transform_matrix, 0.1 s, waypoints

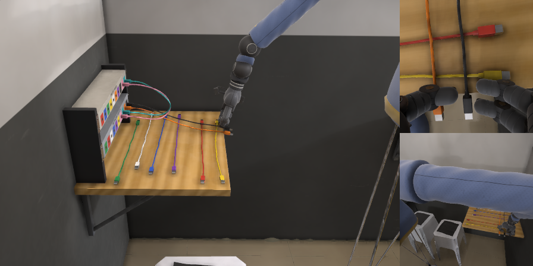R 495 -788 865, 28 6 -96, -16 -98 -11, 23, tips 0 -23 158, 15 22 160, -15 22 160. Base. Camera 594 594 1557, 0 -88 -47, -100 0 1
matrix: 0.948 -0.158 0.278 0.495 -0.182 -0.981 0.062 -0.788 0.263 -0.109 -0.959 0.865; gripper: 0.023; thumb: 0.000 -0.023 0.158; index: 0.015 0.022 0.160; middle: -0.015 0.022 0.160
base: 0.000 0.000 0.000

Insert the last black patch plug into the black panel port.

matrix: 0.941 -0.153 0.301 0.495 -0.185 -0.979 0.081 -0.788 0.282 -0.132 -0.950 0.848; gripper: 0.024
